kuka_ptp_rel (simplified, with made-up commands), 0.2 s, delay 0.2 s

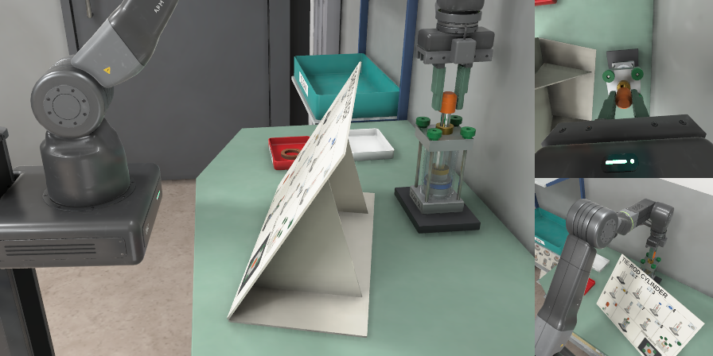R joints -4 48 53 0 79 89, 694 -24 214, 0 0 -100, 100 7 0, 26. Torso joints 502. Base. Camera 373 -956 531, 1 90 -44, 100 -2 -2

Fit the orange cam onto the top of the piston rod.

PTP_REL {A1 0.00, A2 -0.51, A3 -0.48, A4 0.00, A5 0.95, A6 0.01}
GRIP(0.8)
